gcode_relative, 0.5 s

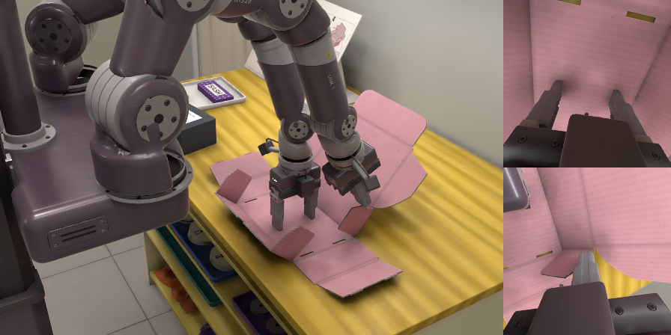R 511 -123 94, 44 7 -90, 90 1 44, 0. L 421 -19 15, 0 0 -100, -100 -2 0, 70. Base. Camera -152 -862 737, 42 75 -51, 87 -49 -1

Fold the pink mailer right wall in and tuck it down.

T1 G91 G1 X-46.5 Y-1.3 Z-5.2 A1.7 B-7.7 C-0.1 S0.0
T2 G91 G1 X0.0 Y0.0 Z0.0 A0.0 B0.0 C0.0 S70.2
